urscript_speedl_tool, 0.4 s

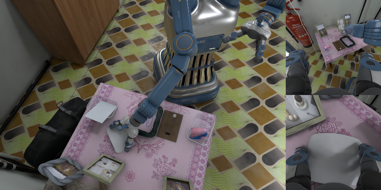R -158 890 267, -63 70 -35, -51 -3 86, 115, tips 0 -70 117, 16 65 120, -13 79 112. L 366 581 527, -63 44 -64, -72 -2 69, 115, tips 0 72 116, 15 -71 117, -15 -71 117. Camera 909, -5 87 48, 100 6 0

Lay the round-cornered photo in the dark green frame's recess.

speedl(in_tool([0.005, 0.001, -0.005, -0.01, 0.01, -0.05]), a=5) # right
rq_move(26) # right
set_thumb([0.000, 0.000, 0.000]) # right
set_index([0.000, 0.003, 0.000]) # right
set_middle([0.000, 0.000, 0.000]) # right
speedl(in_tool([0.000, 0.000, 0.000, 0.00, 0.00, 0.00]), a=5) # left
rq_move(0) # left
set_thumb([0.000, 0.000, 0.000]) # left
set_index([0.000, 0.000, 0.000]) # left
set_middle([0.000, 0.000, 0.000]) # left
